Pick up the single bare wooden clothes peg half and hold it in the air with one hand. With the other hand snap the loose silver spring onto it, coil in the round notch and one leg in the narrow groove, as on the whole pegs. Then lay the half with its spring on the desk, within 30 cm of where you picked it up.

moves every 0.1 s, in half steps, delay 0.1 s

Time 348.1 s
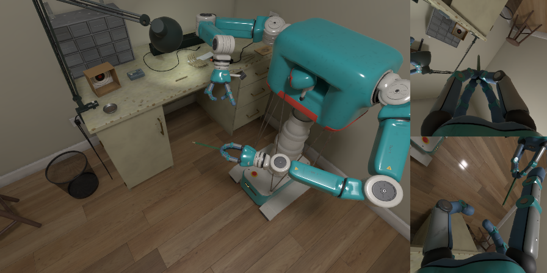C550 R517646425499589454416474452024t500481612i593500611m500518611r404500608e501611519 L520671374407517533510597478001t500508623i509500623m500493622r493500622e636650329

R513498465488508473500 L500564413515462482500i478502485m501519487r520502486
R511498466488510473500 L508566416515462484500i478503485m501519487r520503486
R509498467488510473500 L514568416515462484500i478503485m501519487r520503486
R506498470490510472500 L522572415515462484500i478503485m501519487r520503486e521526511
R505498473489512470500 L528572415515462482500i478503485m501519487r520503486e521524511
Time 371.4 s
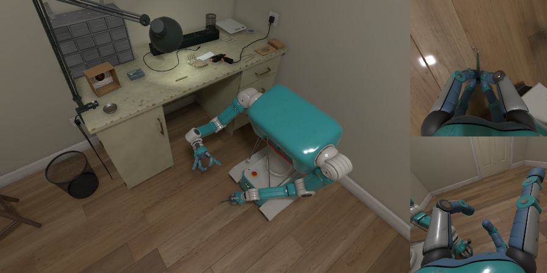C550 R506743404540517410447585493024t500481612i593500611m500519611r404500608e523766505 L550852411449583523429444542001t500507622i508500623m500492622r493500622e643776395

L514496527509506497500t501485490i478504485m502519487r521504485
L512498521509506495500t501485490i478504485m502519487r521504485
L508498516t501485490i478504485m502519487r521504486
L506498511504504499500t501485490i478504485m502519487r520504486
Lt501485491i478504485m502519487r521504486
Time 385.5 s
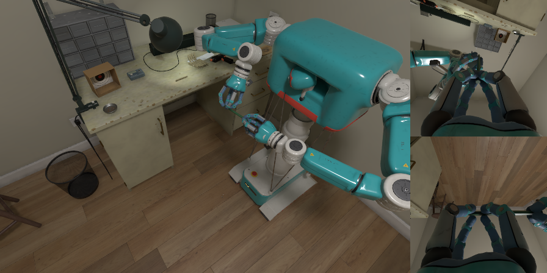C550 R525647420466587463501461408019t500483623i516500623m500516623r483500623e501615497 L542648401433506574467587463001t500507622i508500623m500492622r493500622e637637321

Lt501485490i478504485m503520487r520504487
Lt501485490i478504485m503520487r520504487
Rt500503500i497500500m500497500r503500500 Lt501485490i478504485m503520487r520504487
Rt500505500i495500500m500495500r505500500 Lt501485490i478504485m503520486r520504486
Rt500505500i495500500m500494500r505500500 Lt501485490i478504485m503520486r520504486
Rt500505500i495500500m500494500r506500500 Lt501485490i478504485m503520486r520504486
Rt500501500i494500500m500498500r506500500 Lt501485490i478504485m503520486r520504486
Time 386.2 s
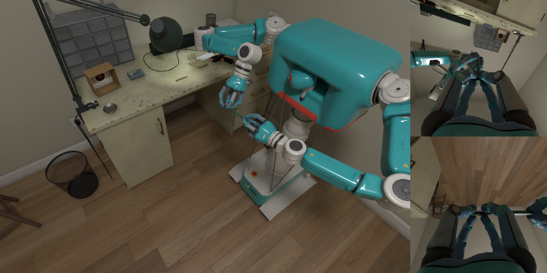C550 R525647420466587463501461408014t500486623i514500624m500514624r486500624e501615497 L542648401433506574467587463001t500507622i508500623m500492622r493500622e637637321

Rt500504498i494500497m500493497r506500497 Lt501485490i478504485m503520486r520504486
Rt500509495i487500492m500486492r513500492 Lt501485490i478504485m503520486r520504486
Rt500506496i492500494m500490494r508500494 Lt501485490i478504485m503520486r520504486
Lt501485490i478504485m503520486r520504486
Rt500505497i490500494m500491494r509500495 Lt501485490i478504485m503520486r520504486
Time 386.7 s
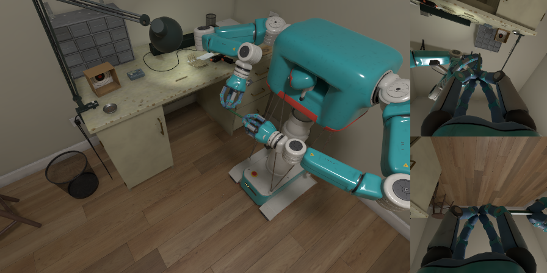C550 R525647420466587463501461408006t500490621i511500622m500510622r490500622e501615497 L542648401433506574467587463001t500507622i508500623m500492622r493500622e637636321

Rt500506497i489500494m500489494r510500495 Lt501485490i478504485m503520486r520504486
Rt500507497i488500493m500488493r511500494 Lt501485490i478504485m503520486r520504486
Rt500508496i487500492m500487492r512500493 Lt501485490i478504485m503520486r520504486
Ri485500491m500486491r514500492 Lt501485490i478504485m503520486r520504486
Rt500509495i484500491m500484490r515500491 Lt501485490i478504485m503520486r520504486
Rt500510494i483500489m500483489r516500490 Lt501485490i478504485m503520486r520504486
Lt501485490i478504485m503520486r520504486
Lt501485491i478503485m503520486r520504487
Lt501485491i478503485m503520486r520504487
Lt501485491i478503485m503520486r520503487
Lt501485490i478503485m503520486r520503486
Lt501486490i478503485m503521486r520503486
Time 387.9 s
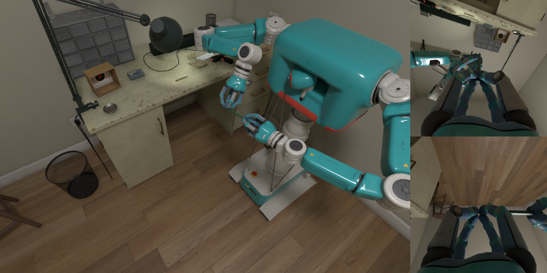C550 R525647420466587463501461408006t500491621i511500622m500510622r490500622e501615497 L542648401433506574467587463001t500507622i508500623m500492622r493500622e637636321

Lt501486490i478503485m503521486r520503486
R503498501 Lt501486491i478503485m503521486r520503487
Lt501486491i478503485m503521486r520503487
Lt501486491i478503485m503521486r520503487
Lt501486491i478503485m503521486r520503487
R503496501 Lt501486491i478503485m503521486r520503487
Lt501486491i478503485m503521486r520503487
Rt500509495i484500490m500484490r515500491 Lt501486491i478503485m503521485r520503486
Rt500502498i492500495m500493495r506500495 Lt501486491i478503485m503521485r520503486
Rt500492501i504500499m500505499r494500500 Lt501486491i478503485m503521485r520503486
Rt500488502i510500501m500512501r488500501 Lt501486491i478503485m503521485r520503486
Rt500486502i512500501m500513501r487500502 Lt501486491i478503485m503521486r520503487
Rt500492502 Lt501486491i478503485m503521486r520503487
